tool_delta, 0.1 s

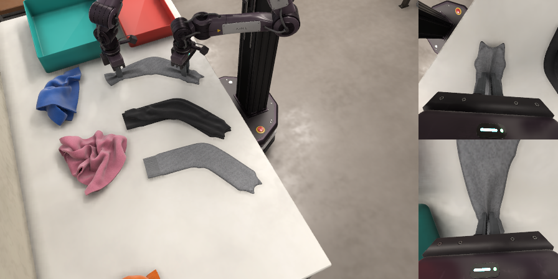R -372 1085 1017, 0 100 0, 46 0 -89, 5. L -111 1084 1022, 0 100 0, -46 0 -89, 10. Base. Camera 1919, -1 84 54, 100 2 0

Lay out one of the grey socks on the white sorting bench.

R501500503500500500502 L500500503500500500497 B500500500
